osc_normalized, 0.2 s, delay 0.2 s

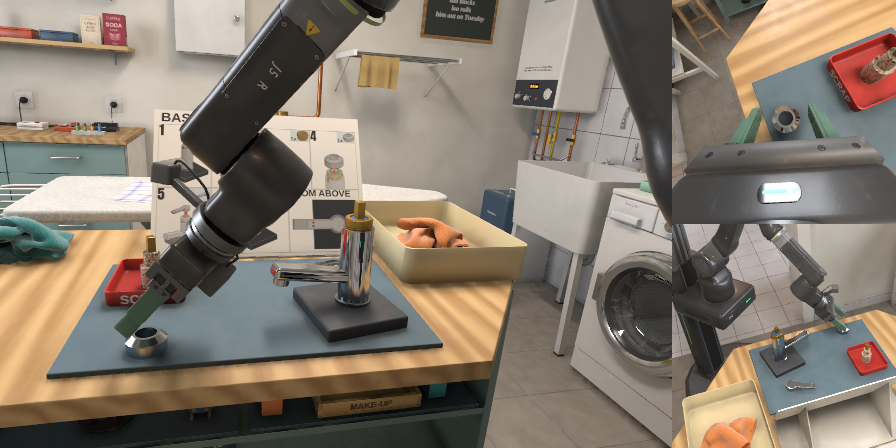R 652 48 64, 56 34 -76, 51 -86 0, 68. Camera 199 318 330, 54 -79 -29, -81 -58 6

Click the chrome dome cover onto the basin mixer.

[0.003, -0.001, -0.086, 0.000, 0.000, 0.000, -0.24]
